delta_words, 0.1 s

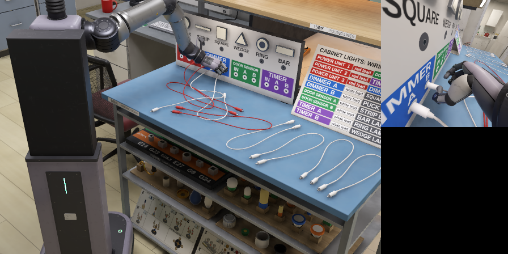R 154 877 1920, 51 77 37, 71 -14 -69, 14, tips 15 20 90, 14 57 91, 5 37 63, -9 34 58. Base. Camera 1796, 1 52 85, 100 -1 0

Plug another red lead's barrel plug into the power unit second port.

R right 5 up 15 near 55 cw 13 tipleft 3 close 1t499501500i500501500m500500500r500500498 B500500500
